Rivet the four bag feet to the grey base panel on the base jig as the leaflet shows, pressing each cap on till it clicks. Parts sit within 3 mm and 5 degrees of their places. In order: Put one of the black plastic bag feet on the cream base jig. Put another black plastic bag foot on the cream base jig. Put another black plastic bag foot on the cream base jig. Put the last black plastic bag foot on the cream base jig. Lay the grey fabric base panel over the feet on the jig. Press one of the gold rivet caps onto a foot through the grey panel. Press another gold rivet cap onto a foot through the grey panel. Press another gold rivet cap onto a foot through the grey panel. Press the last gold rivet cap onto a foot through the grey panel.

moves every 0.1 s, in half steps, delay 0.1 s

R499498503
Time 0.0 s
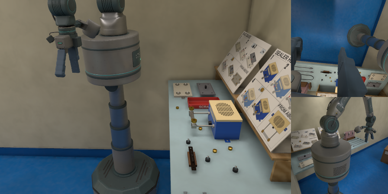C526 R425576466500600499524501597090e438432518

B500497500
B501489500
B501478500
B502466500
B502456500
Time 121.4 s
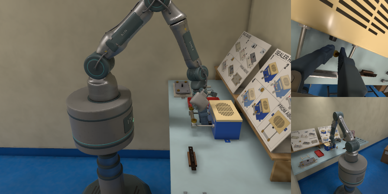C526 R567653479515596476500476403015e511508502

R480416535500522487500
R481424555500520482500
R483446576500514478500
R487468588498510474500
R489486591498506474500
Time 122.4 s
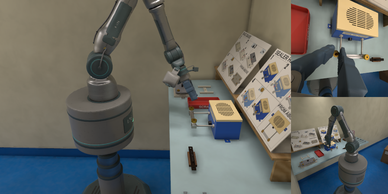C526 R560634510541586469472480406015e492493524

R489514557497500463500
R485518555494500463500
R485520553492500463500
R483520554492500463500
R485520553493502465500
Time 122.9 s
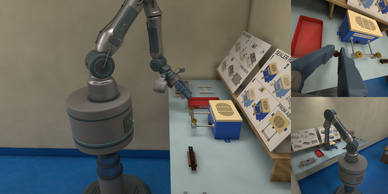C526 R557639527567565464465485407015e499503543

R481520550493502465500
R481522550491502464500
R480524549491502464500
R480534549489500465500
R477542548488498468500
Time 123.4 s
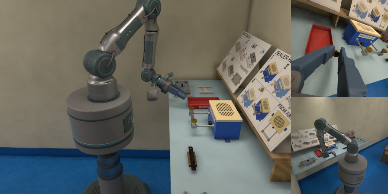C526 R553644539581543460460490409015e503525570

R476546541490498472500
R480542531493498479500
R487536518495498487500
R493530508
R496520502
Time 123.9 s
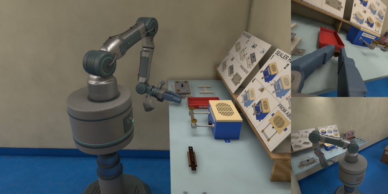C526 R548656549589518458459493409015e500551589

R499508498
hold
hold
hold
R497496499500500500510
R497496499500500500508
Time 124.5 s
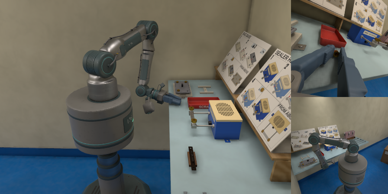C526 R548659550589518459459493409015e500554590

hold
hold
hold
hold
hold
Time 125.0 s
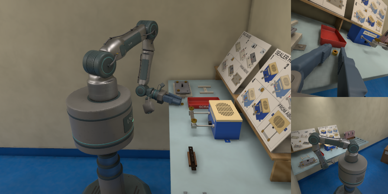C526 R548659550589518459459493409023e500554590

R499492498503502505500
R499486498506502512500
R502478499508502520500
R502478499510500528500
R504484500513498534500
